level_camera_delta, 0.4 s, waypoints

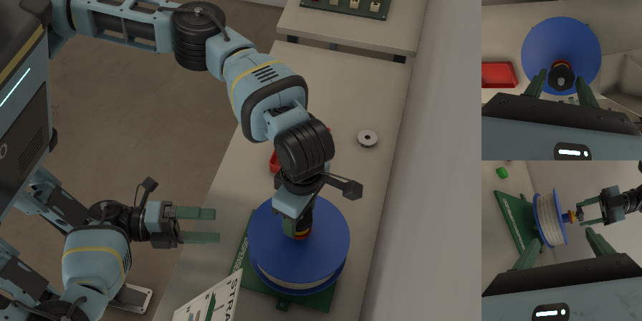R -105 900 494, 100 1 -6, 1 -100 -2, 88. L 62 832 472, 1 100 0, -57 0 -82, 57. Base. Camera 1020, -4 81 59, 100 5 0

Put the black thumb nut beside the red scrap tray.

R500500500 L500499500501601500500 B500500500
